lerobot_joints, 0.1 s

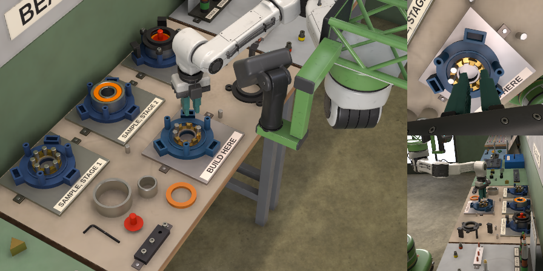R joints 56 96 -100 128 89 -78 -70, 770 -16 98, 1 0 -100, -63 -78 0, 20. Torso joints 403. Base. Camera 90 1066 1364, 35 -59 -73, -86 -51 0
{"j1.pos": 56.3, "j2.pos": 96.4, "j3.pos": -99.8, "j4.pos": 127.6, "j5.pos": 88.7, "j6.pos": -78.4, "j7.pos": -70.2, "grip.pos": 21, "t1.pos": 403.2, "forward.pos": 0.0, "left.pos": 0.0, "turn_left.pos": 0.0}

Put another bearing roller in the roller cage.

{"j1.pos": 64.0, "j2.pos": 96.8, "j3.pos": -100.7, "j4.pos": 129.8, "j5.pos": 88.3, "j6.pos": -77.7, "j7.pos": -80.3, "grip.pos": 26, "t1.pos": 402.8, "forward.pos": 0.0, "left.pos": 0.1, "turn_left.pos": 0.0}
